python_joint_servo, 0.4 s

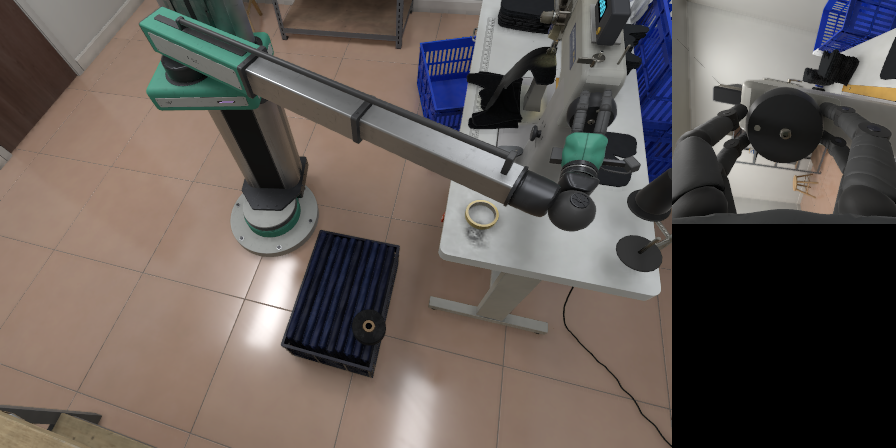R joints -60 310 318 90 -102 77, 373 1037 1121, -95 32 0, 7 21 -98, 80, tips 18 -48 147, 18 47 146, -18 47 147, -18 -46 147. Torso joints 792. Camera 995 647 1745, -48 -15 -86, -10 99 -12
arm.servo_j([-1.045, 0.310, 0.318, 1.569, -1.773, 1.348])
arm.gripper.move(0.080)
arm.move_thumb(0.018, -0.048, 0.147)
arm.move_index(0.018, 0.047, 0.146)
arm.move_middle(-0.018, 0.047, 0.147)
arm.move_ring(-0.018, -0.046, 0.147)
torso.move(0.792)

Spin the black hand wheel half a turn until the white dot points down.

arm.servo_j([-1.045, 0.310, 0.317, 1.571, -1.772, 1.347])
arm.gripper.move(0.058)
arm.move_thumb(0.019, -0.030, 0.145)
arm.move_index(0.018, 0.026, 0.144)
arm.move_middle(-0.018, 0.027, 0.145)
arm.move_ring(-0.018, -0.025, 0.144)
